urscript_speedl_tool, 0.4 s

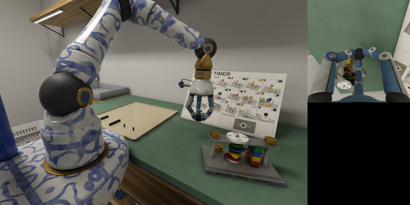R 181 213 530, 0 100 1, 96 0 28, 22, tips 0 -18 146, 17 10 146, -17 9 147. Base. Camera 320, 0 29 96, 100 0 0

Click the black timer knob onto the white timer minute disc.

speedl(in_tool([-0.267, 0.039, -0.064, 0.00, 0.00, 0.00]), a=5)
rq_move(243)
set_thumb([0.000, 0.000, 0.000])
set_index([0.000, 0.000, 0.000])
set_middle([0.000, 0.000, 0.000])
set_base([0.000, 0.000, 0.000])
